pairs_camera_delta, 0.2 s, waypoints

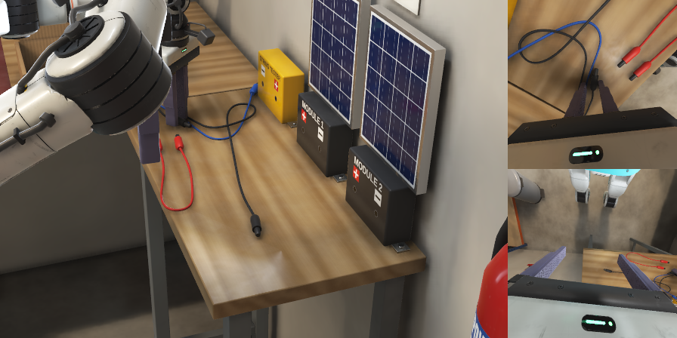R -148 -54 1034, -1 86 51, -27 -49 83, 128. L -162 -112 1658, -1 86 51, -43 46 -78, 29. Camera 767, 1 -86 -51

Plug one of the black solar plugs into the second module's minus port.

R: position x=+1 y=+0 z=+0 | L: position x=+1 y=+0 z=+0 rotation rx=-0.2 ry=-0.2 rz=+0.1 grip=+1
